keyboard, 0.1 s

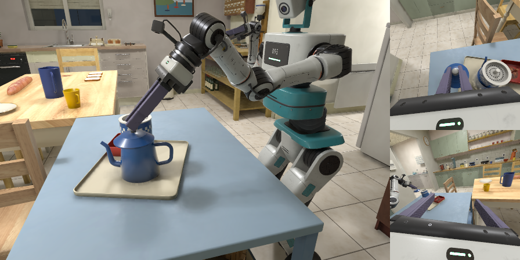R 130 52 1414, -81 19 -55, -48 31 82, 128. L -142 198 537, -66 73 -18, -26 0 97, 21. Camera 1254, 0 38 93, 100 0 0

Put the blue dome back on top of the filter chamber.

L> a4 r12 w19 e1 x21
